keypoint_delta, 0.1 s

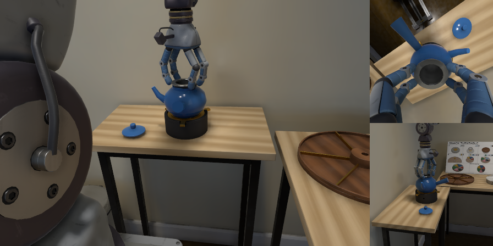R -12 201 670, 0 100 0, -78 0 63, 60, tips 18 -38 146, 18 38 146, -18 38 146, -18 -39 147. Camera 357, -2 45 89, 100 5 0

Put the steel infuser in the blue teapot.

R500505500489500509511500491t500504499i500495500m500495500r500505500
